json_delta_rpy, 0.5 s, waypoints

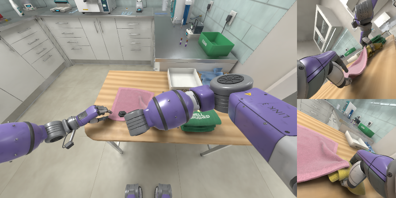R 411 -21 832, 8 -6 -99, 82 -56 10, 18, tips 15 24 125, 15 71 126, 7 43 71, -10 41 65. L 428 218 832, 42 -55 -72, -44 57 -69, 10, tips 15 -29 124, 16 -64 125, 6 -44 73, -10 -40 66. Base. Head 0 52. Camera 161 0 1309, 62 0 -78, 0 -100 0

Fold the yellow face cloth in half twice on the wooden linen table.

{"right": {"position": {"x": 0.6, "y": -0.4, "z": -1.7}, "rotation": {"roll": 0.7, "pitch": 0.9, "yaw": 0.2}, "grip": 0.33, "thumb": {"thumb_x": -0.1, "thumb_y": -8.4, "thumb_z": -0.2}, "index": {"index_x": -0.4, "index_y": 10.6, "index_z": -1.3}, "middle": {"middle_x": -1.0, "middle_y": 1.0, "middle_z": 7.7}, "ring": {"ring_x": 0.0, "ring_y": -0.5, "ring_z": 1.4}}, "left": {"position": {"x": -8.4, "y": 10.5, "z": 3.1}, "grip": 0.13, "thumb": {"thumb_x": 0.1, "thumb_y": 1.5, "thumb_z": 0.1}, "index": {"index_x": -0.6, "index_y": -1.6, "index_z": 0.0}, "middle": {"middle_x": -0.2, "middle_y": 0.0, "middle_z": 0.0}, "ring": {"ring_x": 0.0, "ring_y": -0.3, "ring_z": -0.2}}, "base": {"forward": -0.1, "left": 0.0, "turn_left": 0.0}}
